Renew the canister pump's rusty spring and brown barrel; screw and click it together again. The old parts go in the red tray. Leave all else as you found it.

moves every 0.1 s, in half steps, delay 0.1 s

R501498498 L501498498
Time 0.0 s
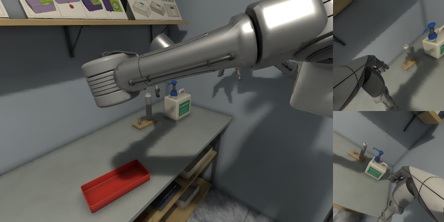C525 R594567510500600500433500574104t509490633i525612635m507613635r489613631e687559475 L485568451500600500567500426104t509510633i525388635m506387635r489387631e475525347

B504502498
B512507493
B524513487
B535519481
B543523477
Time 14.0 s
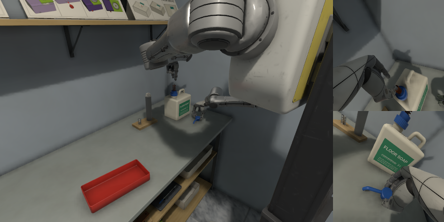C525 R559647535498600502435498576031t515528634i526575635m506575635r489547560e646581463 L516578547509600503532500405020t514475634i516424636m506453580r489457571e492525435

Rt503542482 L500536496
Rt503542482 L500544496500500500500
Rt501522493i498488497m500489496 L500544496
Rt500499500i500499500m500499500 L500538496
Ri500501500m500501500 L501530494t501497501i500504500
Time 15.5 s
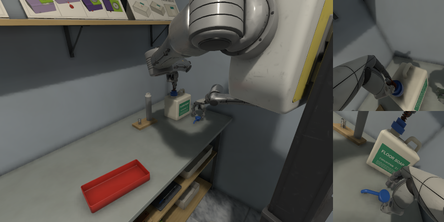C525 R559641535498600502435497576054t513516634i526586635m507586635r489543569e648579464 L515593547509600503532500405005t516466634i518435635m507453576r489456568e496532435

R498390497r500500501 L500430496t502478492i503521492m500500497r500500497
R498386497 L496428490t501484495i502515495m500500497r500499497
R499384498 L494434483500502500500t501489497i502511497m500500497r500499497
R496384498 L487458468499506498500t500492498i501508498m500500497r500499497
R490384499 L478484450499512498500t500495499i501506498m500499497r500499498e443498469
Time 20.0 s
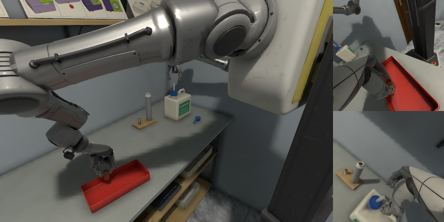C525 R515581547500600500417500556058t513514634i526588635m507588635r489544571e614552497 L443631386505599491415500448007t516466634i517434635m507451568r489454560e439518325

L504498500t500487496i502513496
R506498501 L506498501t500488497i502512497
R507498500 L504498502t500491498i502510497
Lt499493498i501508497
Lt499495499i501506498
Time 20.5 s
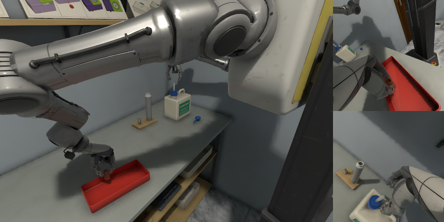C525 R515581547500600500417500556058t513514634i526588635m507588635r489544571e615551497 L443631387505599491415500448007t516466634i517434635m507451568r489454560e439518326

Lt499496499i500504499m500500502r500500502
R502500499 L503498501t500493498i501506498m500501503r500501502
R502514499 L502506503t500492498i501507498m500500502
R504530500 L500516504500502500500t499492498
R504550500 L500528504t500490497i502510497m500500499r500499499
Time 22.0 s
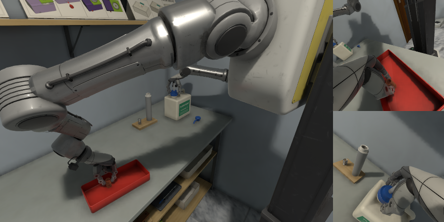C525 R516605548500600499424501564055t513515634i526587635m507587635r489544571e612561489 L443644388505599491414500448009t516468634i517433636m507452568r489454561e441529330

R500498496502610499500t500497500r500500501 L502458499t500503500i500498500
R501498497503612498500t499495500 L502432499t499506500i500493499m500500502r500501502e487448487
R502498499503612498500 L503412501i499493500m500503505r500502505e487434482
R502496499501612497500 L504402502t499503500m499501509r500501506e491432478
R502496499501608497500t500502500i500499500m500498500 L508402505m499501508r500501506e493436481
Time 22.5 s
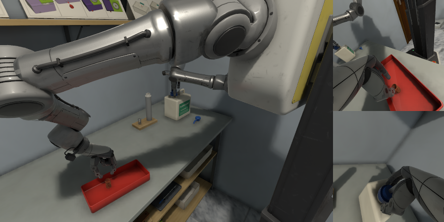C525 R516606547499600499511501599054t513516634i526586635m507586635r489544572e590564477 L443631388505600491414499448017t515473634i517427635m507453570r489455564e439518326

R502496496502582496500t501505500i500495500m500495500 L517414520504500502500m500500503r500501505
R502496496502552496500t501505500m500495500 L528428541509500504500t500501501i500499500m500500502
R503494498501526497500t501505500i500495500m500495500 L542442563513500506500t499504500i500496500m500500502
Rt501504500i499500500m500499500 L552452576514500508500
Rt500504500i499497500m500497499 L556456583515500509500m500499502
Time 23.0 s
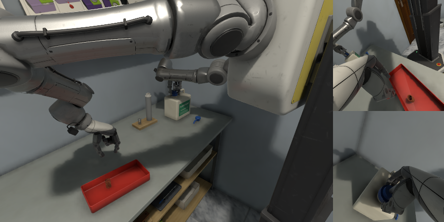C525 R515606548500600499568501573046t514520634i526582635m507582636r489544572e569551474 L447611396501600497414499448020t514475634i516423636m507454578r489456571e438505322

Rt502522495i499489498m499489496r500500497 L556456583517500508500
Rt504537488i498480495m499481493 L557456584517500508500m500499501e491500531
Rt505543484i498477494m499478492r500500497 L557458584517500508500
R504496500501488502500t504542484r500500497 L556456586518500510500
R504496500501474502500t504543483i497476493m500477492r500500497 L557458585518500510500
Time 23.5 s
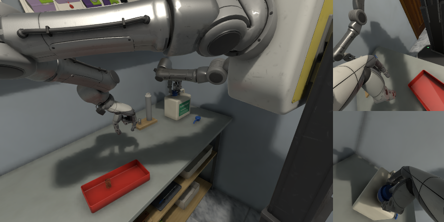C525 R515606547500600499568500573042t514523634i526580635m506580635r489544569e568550474 L461600419493599510415499448025t514478634i516420636m507453580r489456571e436504329

R504496500500466500500t504543483r500500497 L557456584518500510500
R504496500500462500500t504540485i497477494m500478493r500500497 L557458584518500510500
R503496501500442500500t503533490i498481496m499482495r500501497e564538512 L556458586518498510500
R503496501501418502500t502533490r500501497 L556458586518498510500
R504496500499404503500t503536488m499482494r500501497 L556458586518500510500
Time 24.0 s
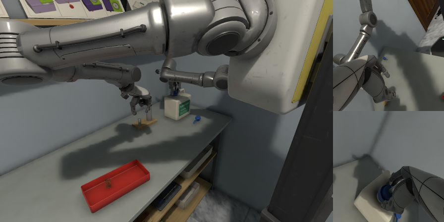C525 R516606547500600500539500592042t514522634i526580635m507580635r489544564e580560475 L475589443484596524415499448025t514478634i516420636m507453580r489456571e435512340

R504496500499400503500t503540486i498479495m500480493r500501498e599524530 L556458586518500510500
R502496499501400502500t504544483i498476494m500478492r500501499 L550464577517500508500
R502496499499400503500t504543483r500502499 L543468565515500509500
R502496499498398501500t504543483 L533474550511500507500
R502496499498398501500t504543483i497477493 L525480536508500505500
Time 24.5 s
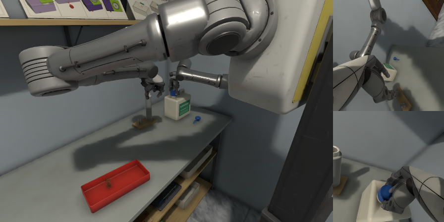C525 R516606547501600500453500588041t514522634i527580636m507580635r489546560e605566482 L487578464477590538415500448025t514478634i516420636m507453580r489456571e437523356

R501496497498400504500t504543483 L513490518
R501496497498404504500t503536488i497481495m499482494 L503496505504500502500
R501496497497424502500t501515497i499493499m500493498 L501500497503500501500
R501496497497450502500t500499500i501500500m501500500
R501496497497476502500i501501500m500501500
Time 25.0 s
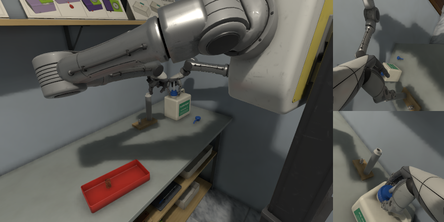C525 R516605548500600501403500522042t514522634i526580635m507580636r489547560e614553496 L491576470474588541415500448025t514478634i516420636m507453580r489456571e438526361

R502496496498496501500i500501500m500501500
R503498498499540498500t500501500i500501500m500501500
R503498498499586498500t500499500i500503500m500503500
R501498494500610500500t499494500i500506500m500506500r500499503
R501498497503614501500i499507500m500507500r500499505
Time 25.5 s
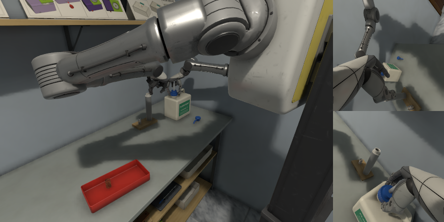C525 R516605548501600499408501540047t513519634i527583636m507583636r489547560e615556494 L490576470475588541415500448025t514478634i516420636m507453580r489456571e438527361

R499498498503614501500t500497500i499503500m500504500r500499506
R499498498503616498500i499499500m499500500r500499506
R499500498502616496500t500501500m499497500r500499505
R501498497502616496500r500498504e380476466 L502498499
R501498497502616496500
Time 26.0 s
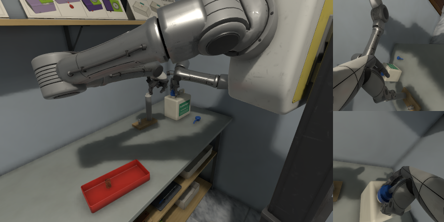C525 R516605548499600498488502599056t513515634i526587636m507588636r489545568e596566479 L490576469475588541415500448025t514478634i516420636m507453580r489456571e438527361

R501496497502612496500t500501500i500498500m500498500r500499502
R501496494502584496500t501504500i500495500m500495500
R504496495502554496500t501505500i500495500m500494500
R506496499501526497500i500494500m500494500
R504496500502510499500t501504500i500499500m500499500
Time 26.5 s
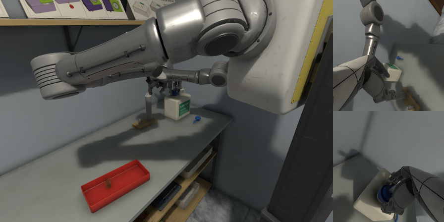C525 R515606547499600499565501576048t513518634i526582636m506582636r489543572e571553474 L490576469475588541415500448025t514478634i516420636m507453580r489456571e438527361

R503496498502502499500t500499500
R502496496500494500500t501515497i499492498m500492497r500500498
R503496498500458500500t503531491i498483496m500483494r500500497
R504498500500416500500t505543484i497476493m499476491r500500497e596568514
R504496500501392502500t504541485i497477494m500478492r500500497
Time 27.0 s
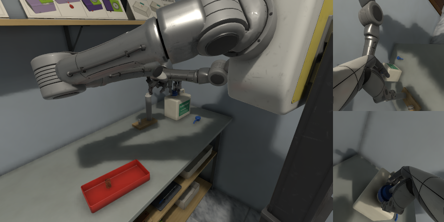C525 R515605547500600499559501580042t514522634i526580635m506580635r489543570e573555474 L490576469475588541415500448025t514478634i516420636m507453580r489456571e438527361

R504496500501386502500t504540485r500500497
R504496500499386503500t503536488i498479495m500480493r500500497e612524536
R503496501499384503500t502531491i498482497m500483495r500500497
R502496499499384503500t501525494i498486497m500486496r500501497
R503496498499386503500t501519496i499489498m500489497r500501497
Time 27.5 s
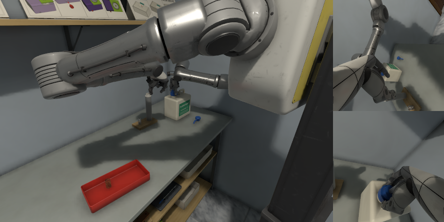C525 R516605547501600500463501593041t514522634i526580635m506579635r489544565e603566482 L490576469475587541415500448025t514478634i516420636m507453580r489456571e438526361

R502496499499386503500t500513498i499491499m500491498r500501497
R502496499498390504500t500509498i499494499m500494498
R503496498498416504500t500504500i500498500m500498500r500500501
R503496498498448504500t500501500i500501500m500501500
R502496499498474501500t500501500
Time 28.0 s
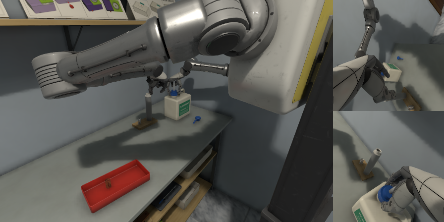C525 R516605548500600501403500523044t514520634i526580636m506580636r489545562e615553496 L490576470475588541415500447025t514478634i516420636m507453580r489456571e438527361

Rt500501500i500501500m500501500
R503496498498498501500t500500499i500501500m500501500
Rt500498500i500503500m500503500
R502498499t499494500i500506500m501507500r500499502
Rt499495500r500499505
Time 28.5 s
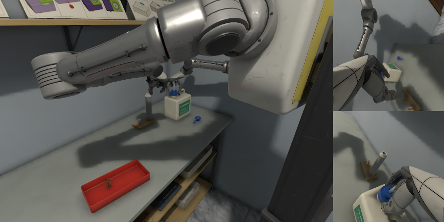C525 R516605547500600500401500511048t513519634i526583636m506583636r489545563e614550498 L490576469475587541415500448025t514478634i516420636m507453580r489456571e438527361

Rt500498500i500502500m501502500r500499506
Ri500499500m500499500r500500505
R502498496r500500503
Rr500500502 L502500496
hold
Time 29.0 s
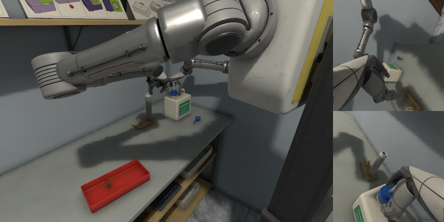C525 R516605547500600500401500511055t513515634i526586636m507587636r489543570e614550498 L490576469475587541415500448025t514478634i516420636m507453580r489456571e438527361

R501498497
hold
R502498499500522500500 L502498499
R503498498499564498500
R502500496499598498500
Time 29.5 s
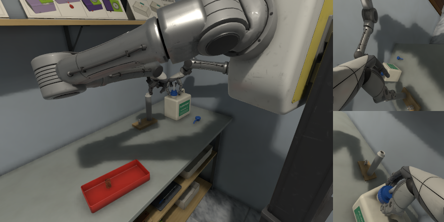C525 R516605548500600499403500523055t513515634i526586636m507587636r489543571e615551497 L490576469475588541415500448025t514478634i516420636m507453580r489456571e438527361

R500498496503612501500
R498496497504616500500
R498498497503616498500
R499498498502614499500
R499498498503614498500
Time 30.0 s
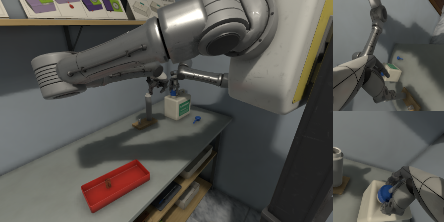C525 R516605547499600498468501595055t513515634i526586636m507587636r489543571e605565483 L490576469475587541415500448025t514478634i516420636m507453580r489456571e438527361

R501498497502614496500e375464469
R500498496502614496500
R502496496502600496500t500503500i500496499m500496499
R501496494502570496500t501505500i500494499m500494499
R502496496501540497500i500495500
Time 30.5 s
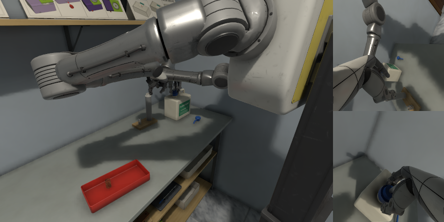C525 R515605547499600499559501580051t513517634i526584635m507584635r489543571e575556475 L490576469475588541415500448025t514478634i516420636m507453580r489456571e438527361

R505496497t501504500i500501500m500495500
Rt501504500i499501500m500500501
R505496497t500499500i499499500m500499500
R503496498500480500500t501514498i499491499m500493498r500500499
R503496501500436500500t503531492i499483497m499484495r500500497 L502498499
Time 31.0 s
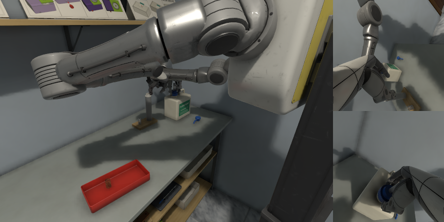C525 R515605547500600499567501574047t514520634i525583635m507583636r489543571e569551474 L490576469475587541415500448025t514478634i516420636m507453580r489456571e438527361

R504498500500402500500t505543484i498476494m499478492e610568518
R504496500501388502500t504542484r500500497
R503496501501384502500t504541484i498477494m500479492r500500497
R502496499499384503500t504538487i498478495m500480494r500500497
R500496500499386503500t503533489i498481496m500483495r500500497e599492549
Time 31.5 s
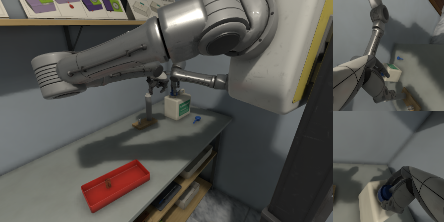C525 R516605547501600500483500599041t514524634i526581635m506581635r489543566e594565478 L490576469475587541415500448025t514478634i516420636m507453580r489456571e438526361

R500498500499386503500t502527492i498484497m500486496r500501497
R501498497498384504500t501521495i498488498m500489497r500501497
R501498497498384504500t501517497i499490499m500491498r500501497
R501496497498400504500t500509498i500494499m500495499r500500499
R501496497498432504500t500501500i500499500m500499500r500499502
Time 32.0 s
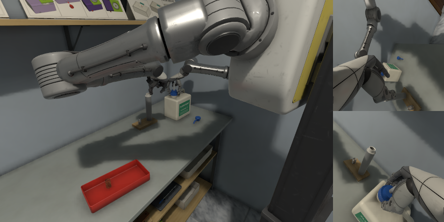C525 R516605548501600501406501535043t514522634i526581636m506581635r489545562e615557493 L490576469475587541415500448025t514478634i516420636m507453580r489456571e438527361

R500496496497462502500t500501500i500501500m500501500
Rt500501500
R503498498498518501500t500501500i500501500m500501500
R502498499500564500500t500501500i500502500m500501500
R501498497500598500500t500497500i500505500m500505500
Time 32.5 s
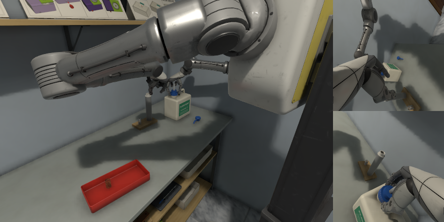C525 R516605547500600499403500523047t513519634i526582636m506583636r489544564e615550498 L490576469475588541415500448025t514478634i516420636m507453580r489456571e438527361

R501498497500612500500t499494500i500506500m501507500r500500503
R501498497502616499500t499495500i500504500m501505500r500500505
R499498498503616498500t500498500i500501500m501500500r500500505
R499498498503616498500i500498500r500500504
R499498498503616498500t500501500m500498500
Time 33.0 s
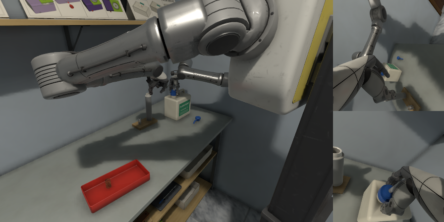C525 R516605547499600498467502594057t513515634i526588636m507588636r489543569e605564484 L490576469475587541415500448025t514478634i516420636m507453580r489456571e438527361

R499498498503616498500
R501496497502616496500r500500501
R501494494502600496500t500503500i500497500m500496500
R501494494502570496500t501505500i500495500m500494500
R503496498502540496500i500495500m500494500
